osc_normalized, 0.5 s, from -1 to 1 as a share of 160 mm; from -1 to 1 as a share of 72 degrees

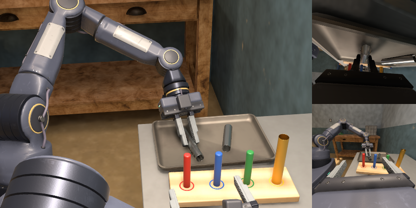R 454 -85 145, -8 99 -7, 99 8 10, 110. L 473 227 22, 17 -73 -66, 97 23 -1, 21. Camera 336 -625 671, 5 85 -53, 100 -8 -3

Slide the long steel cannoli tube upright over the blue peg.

[0.000, 0.000, 0.000, 0.000, 0.000, 0.000, -1.00, -0.051, -0.033, 0.225, 0.027, -0.042, -0.014, 1.00]
